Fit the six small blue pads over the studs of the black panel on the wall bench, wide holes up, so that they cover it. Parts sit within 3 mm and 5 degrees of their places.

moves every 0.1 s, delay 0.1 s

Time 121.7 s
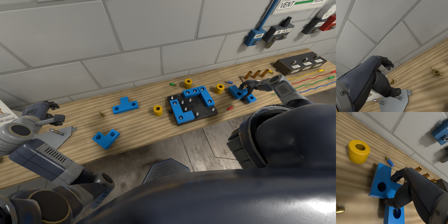C560 R635655379500600500494500600050t516513624i523575625m506580625r490540560l479540554e616579283 L373615313477594525542533415067t515494625i524412625m507412626r490460566l479460559e434630241 E483560

R500482498t501525495m500486497
Rt501524496i499489498r500501499l500501499
R499498499m500487497l500501499
Rt501523496i500489498m499487497r500501499
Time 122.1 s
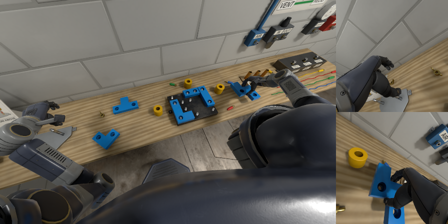C560 R635648379500600500494500600050t515513624i523575625m507580626r490541557l478541552e618574282 L373616313476594525542533415067t515494625i524412625m507412626r490460566l479460559e435630241 E483560

Rr499501499
hold
R495491498500504500500t501525496i499488498m500486497r499501499
R488479496500510500500
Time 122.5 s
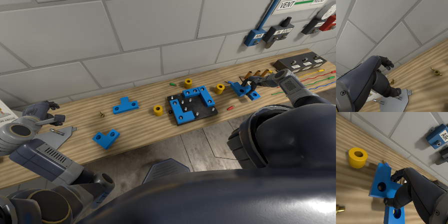C560 R635648379500600500495500600050t515513624i524575625m506580626r490542556l478542551e618574282 L373616313477594525542533415067t515494625i524412625m507412626r490460566l479460559e435630241 E483560

R481473494500515500500
R474476492500517500500e506451498
R469482491500517500500e501453502
R466489490500516501500e498468505
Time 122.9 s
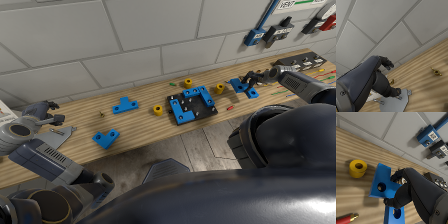C560 R626638377501600500517500599050t515512624i524575625m507580626r489542556l478542551e621558279 L373615313477594525542533415067t515494625i524412625m507412626r490460566l479460559e434630241 E483560

R465493491500516501500e498484504
R464495490500518501500e499498503
R462494490501519501500e498503508
R460497489501519500500e497504512
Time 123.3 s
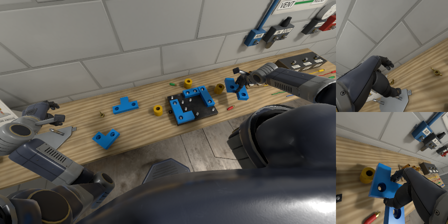C560 R610636373500600500541500591050t515512625i524575625m507580626r489542556l478542551e621550280 L373615313476594525542533415067t515494625i524412625m507412626r490460566l479460559e435630241 E483560

R460497490501519500500e495508518
R460498490500519500500e493511523
R460498490500519500500e490509528
R460499488500519500500e487510531
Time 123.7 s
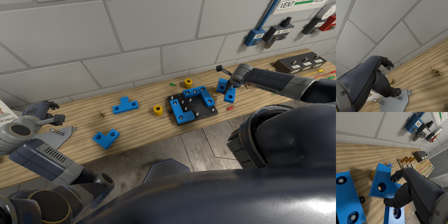C560 R593635369500600501565500576050t515512625i524575625m507580626r489542556l478542551e619554287 L373616313476594525542533415067t515494625i524412625m507412626r490460566l479460559e435630241 E483560

R460498488500519500500e484510533
R460498489500519500500e480514535
R460499489500519500500e476516536
R460500488500519500500e474514535
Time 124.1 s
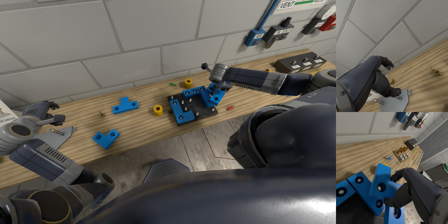C560 R575635365500600501584499554050t515512625i524575625m507580626r489542556l478542551e612559301 L373616313476594525542533415067t515494625i524412625m507412626r490460566l479460559e435630241 E483560

R460500488500519500500e470516534
R461500489500519500500e468518531
R462502489500519500500e467517528
R464505490500517500500e465509527
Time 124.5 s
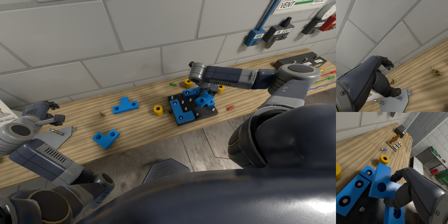C560 R558636360501600501596499528050t515512625i524575625m507580626r489542556l478542551e600566315 L374616313477594525542533415067t515494625i524412625m507412626r490460566l479460559e435630241 E483560

R467508491500516500500e465501525
R475512492500514500500e471503518
R482515494501511500500
R491514496500506500500
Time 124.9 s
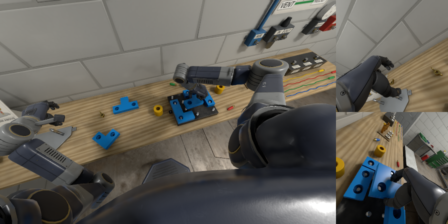C560 R545641357502600501600498505050t515512625i524575625m507580626r489542556l478542551e586569326 L374615313477594525542533415067t515494625i524412625m507412626r490460566l479460559e435630241 E483560

R498510498
R500505500
R500501499
Rt502526495m499487497r500501500
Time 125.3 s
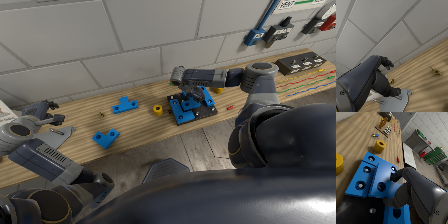C560 R544645357502600501600498502050t515512625i524575625m507580626r489542556l478542551e582573327 L374615313477594525542533415067t515494625i524412625m507412626r490460566l479460559e435630241 E483560

R501498499
R501498499501500500500
hold
R500499498
R500501497
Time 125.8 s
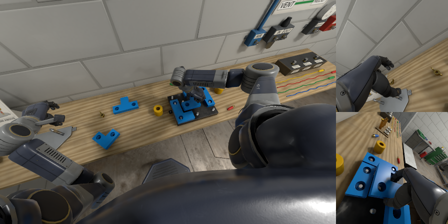C560 R544645357502600501600498502050t516512624i524575625m506580626r490543556l478542551e583573326 L374616313477594525542533415067t515494625i524412625m507412626r490460566l479460559e435630241 E483560

R500502496501500500500
R500502497
R500502498
R500502499
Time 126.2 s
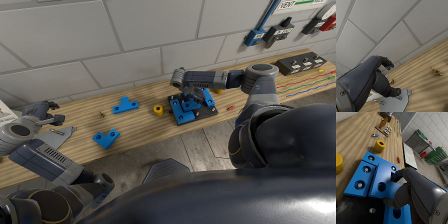C560 R544646356502600502600498502050t516512624i524575625m506580626r490543556l478542551e583573326 L374616313477594525542533415067t515494625i524412625m507412626r490460566l479460559e435630241 E483560

R500502499
R500502499
R500503499
R500505499
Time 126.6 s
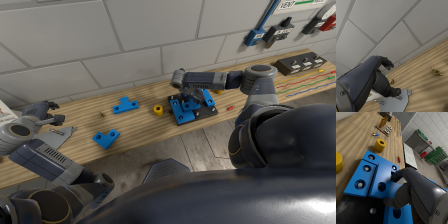C560 R544648356502600502600498502050t516512624i524575625m506580626r490543556l478542551e583574326 L374615313477594525542533415067t515494625i524412625m507412626r490460566l479460559e435630241 E483560

R500506499
R500506499
R500506499
R500506499
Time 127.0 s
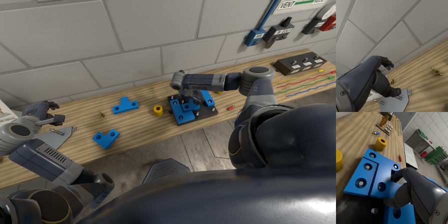C560 R544651356502600502600498502050t516512624i524575625m506580626r490543556l478542551e582577326 L374615313477594525542533415067t515494625i524412625m507412626r490460566l479460559e435630241 E483560

R500504499
R500501499
hold
hold
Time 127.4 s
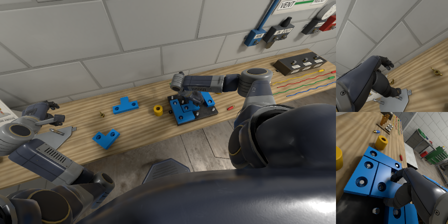C560 R544653356502600502600498502050t516512624i524575625m506580626r490543556l478542551e582577326 L374615313477594525542533415067t515494625i524412625m507412626r490460566l479460559e435630241 E483560

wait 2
R501499499t501525496i499489498e499498501
Re500497501
R501500499
hold
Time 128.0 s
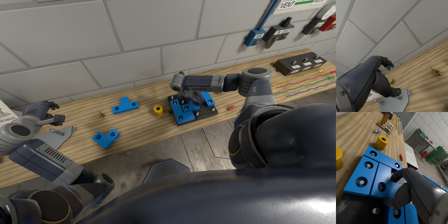C560 R544653356501600502600499502050t516512624i524575625m506580626r490543556l478542551e582577326 L374616313477594525542533415067t515494625i524412625m507412626r490460566l479460559e435630241 E483560

hold
Rt500513499i500494499m500493499 L511503508499507498500t500509500i499492500m500491500
R501499499t500501500i500499500m500499500 L521507518498514497500t500513500i499489500m500487500
R501492499t500499500i500502500m500502500 L525509522497517498500i500490500
R501483499i500501500m500501500 L526509522497517499500m500495499
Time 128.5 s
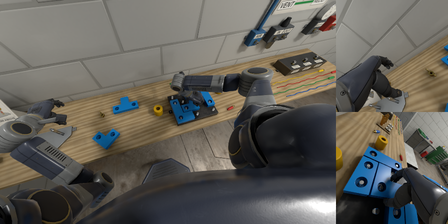C560 R544653356501600502600499502051t516511625i524575625m507580626r490543556l478542551e582577326 L378617317481595526534531411082t515502625i524405626m507404626r490460566l479460559e434630242 E483560

R502471499502496498500t500499500i500502500m500502500e504481503 L527509521498517500500i500498500
R504463499504491496500t500498500i500503500m500503500 L527509521498517502500
R508462500506489495500t500494500i500511500m500507500r500498503l501498502 L526509521499517503500
R513464501507488495500r500499503l500499503 L526509521499516504500
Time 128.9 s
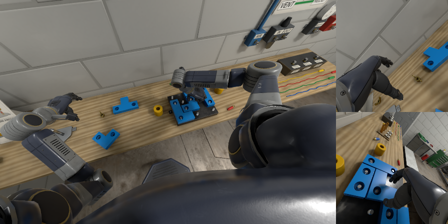C560 R545641356504600505600495508056t516509625i524578625m507582626r490543556l478542551e584570326 L390622327487596526509527404093t515507625i524399625m507399625r490460566l479460559e433629244 E483560

R519468501509488494500t500497500i500508500r500498507l501498506 L527509522499516504500
R525472502511488494500r500500504e522472488 L527509522498517504500
R532478504510487495500r500500503l500500503e525470482 L527510522498517504500
R537482505508486495500r500500502l500500502e529471475 L526510522498516504500
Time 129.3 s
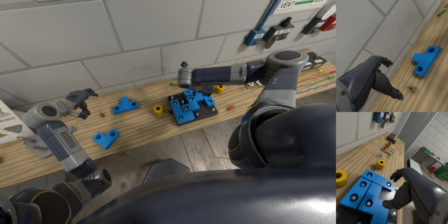C560 R553627358510597520596485525068t516505625i524588625m507588626r490541562l479539557e592558323 L402626337488596526483524404093t515507625i524399625m507399625r490460566l479460559e432628246 E483560

R542486507505486495500t499501500r500500502l500500502e532472468 L525510521497516503500
R546489508503486495500r500500502e530472463 L525510521495516501500
R548492508501485494500r500500502e528472459 L523511520493515500500
R549494509499484494500e524473456 L521511519492514498500
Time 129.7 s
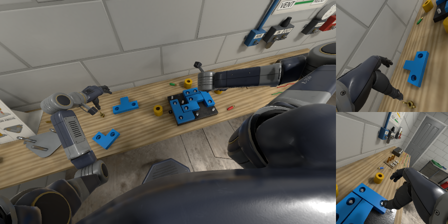C560 R574621362512594531585474546068t515505625i524588626m507588626r490541565l478539559e609542304 L414632348491597522456516412093t515507625i524399625m507399625r490460566l479460559e427625255 E483560

R548495509498485495500r500499501e523483453 L519512517491514497500
R548494508497485495500e521493451 L517514516490513497500
R546494509496485494500e518500455 L515517514490512498500
R545495509495485493500e511496464 L512520511492512498500
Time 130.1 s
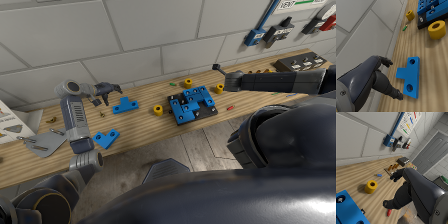C560 R593619366513594530572470563068t515505625i524588626m507588626r490540566l478539559e616537288 L422637355497599510441507420093t515507625i524399625m507399625r490460566l479460559e423620263 E483560

R543495509494486492500e507499472 L508522507494510499500
R541495508495486492500e505501477 L504522504496507499500
R539495507497486493500e504501480 L502514501499504500500
R538495506498487494500e502500486
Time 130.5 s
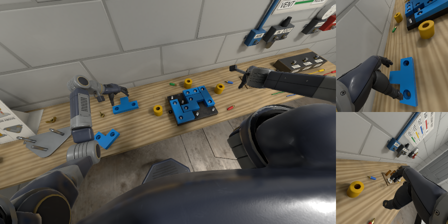C560 R612617370517595525552469580068t515505625i524588626m507588626r490540566l478539559e620536274 L426647358500600500429500429093t515507625i524399625m507399625r490460566l479460559e421615270 E483560

R535496506499488495500e502502489 L500499498500500500500
R530496505501490496500 L499499499
R517497502501494498500
hold
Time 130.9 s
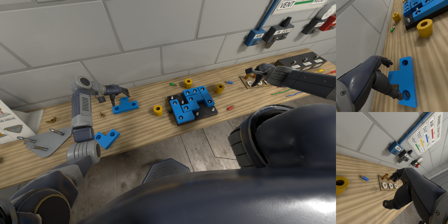C560 R629616373520594527534467588068t515505625i524588626m507588626r490540566l478539559e620536268 L426648359500600500428500430093t515507625i524399625m507399625r490460566l479460559e421615271 E483560

hold
hold
hold
hold
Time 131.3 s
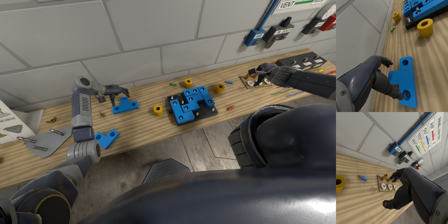C560 R630615373520594527533467589068t515505625i524588626m507588626r490540566l478539559e620536268 L426648359500600500429500430093t515507625i524399625m507399625r490460566l479460559e422615271 E483560

R499499499 L499499498
hold
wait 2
L500511499
L500522500
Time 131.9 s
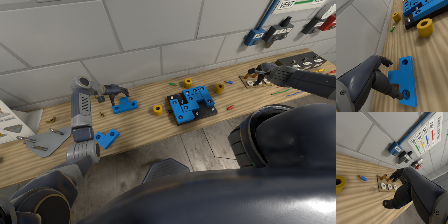C560 R629616373520594527533467589068t515505625i524588626m507588626r490540566l478539559e620536268 L426648358500600500429500430093t515507625i524399625m507399625r490460566l479460559e422615270 E483560

L500525499
L499521499
L499514499501500500500
L499508499
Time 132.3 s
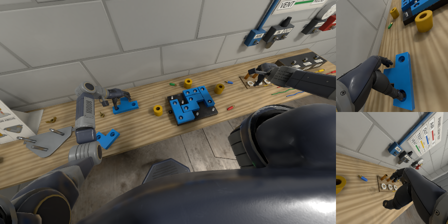C560 R629616373520594527533467589068t515505625i524588626m507588626r490540566l478539559e620536268 L426658359500600499428500430093t515507625i524399625m507399625r490460566l479460559e423616269 E483560

hold
hold
Lt500497500i500504500m500505500
Lt500489500i500512500m500512500
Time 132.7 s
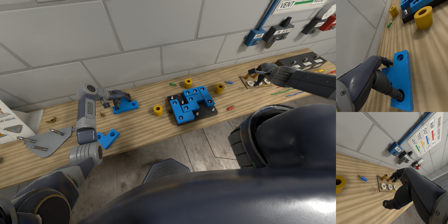C560 R629616373520594527533467589068t515505625i524588626m507588626r490540566l478539559e620536268 L426660359500600500428500430093t515507625i524399625m507399625r490460566l479460559e423617269 E483560

Lm500512500
Lt500489499i500510499m500499500
Lt500502500i500504500
Lt500494501m499504500
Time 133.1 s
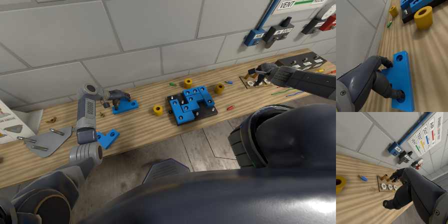C560 R629616373520594527533467589068t515505625i524588626m507588626r490540566l478539559e620536268 L426660359500600500428500430076t515499624i523412625m507404625r490460566l479460559e423617269 E483560

Lt501482501i500507501m499513500r500500498l500500498
Lt502467498i499513500m499518499r500500497
Lt502463496i499516499m500518498l501500497
L500497498m500518498r500500497
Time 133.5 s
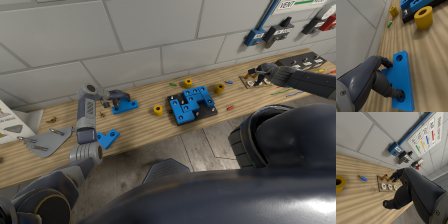C560 R629616373520594527533467589068t515505625i524588626m507588626r490540566l478539559e620536268 L426659359499600500428500430073t515498625i523414626m506407625r490460564l479460558e423617269 E483560

L500493499r500500497l501499498
L499485499i499516499m499519498l500500498
L499477499r500500497l500500498
L500472499
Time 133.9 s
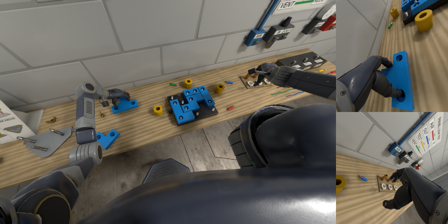C560 R629616373520594527533467589068t515505625i524588626m507588626r490540566l478539559e620536268 L426656358500600500428500430072t515497625i523413626m507407625r490460561l479460555e423616269 E483560

L500473499r500499497l500499498
L499483498
hold
Lt501466496r500499498l500499498
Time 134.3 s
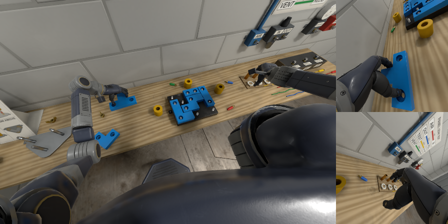C560 R629616373520594527533467589068t515505625i524588626m507588626r490540566l478539559e620536268 L426647358500600500428500430072t515497625i523413626m507407625r490459558l479459553e422615270 E483560

L500499499500500499500
hold
L501496499i500516499r499499499
L508485498
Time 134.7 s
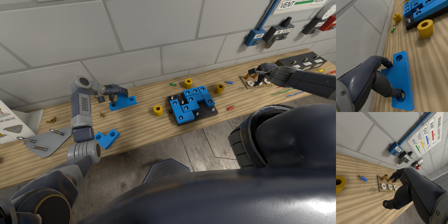C560 R629616373520594527533467589068t515505625i524588626m507588626r490540566l478539559e620536268 L426647358500600500428500430072t515497625i523413626m507407625r490459556l478458551e422615270 E483560

L516475497
L527474496500501500500
L535478495
L543484495
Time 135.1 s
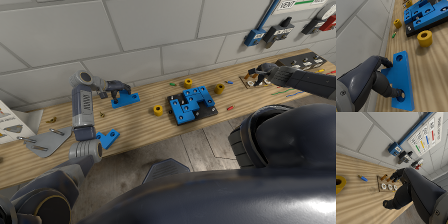C560 R630615373520594527533467589068t515505625i524588626m507588626r490540566l478539559e620536268 L436638358500600500428500431072t515497625i523414626m507407625r490458556l478458551e423615271 E483560

L546489495500501500500
L548494494
L549497494499501499500
L549498494
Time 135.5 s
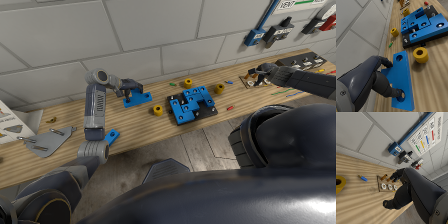C560 R629616373520594527533467589068t515505625i524588626m507588626r490540566l478539559e620536268 L456634356500600500427500431072t515497625i523414626m507407625r490458556l478458551e429617272 E483560

L549499494500501499500
L548499493
L548498494
L549498494
